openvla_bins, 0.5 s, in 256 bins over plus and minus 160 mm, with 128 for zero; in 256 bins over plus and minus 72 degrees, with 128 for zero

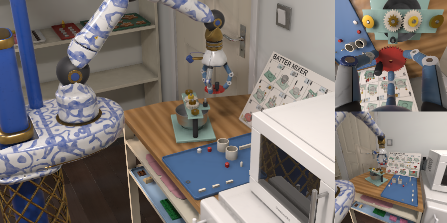R 174 -93 1854, 4 90 44, 42 -42 81, 63, tips 0 -39 146, 34 19 146, -35 20 146. Base. Camera 1753, -4 -89 -45

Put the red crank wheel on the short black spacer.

129 132 132 129 128 128 86 128 128 128 128 128 128 128 128 128 128 128 128
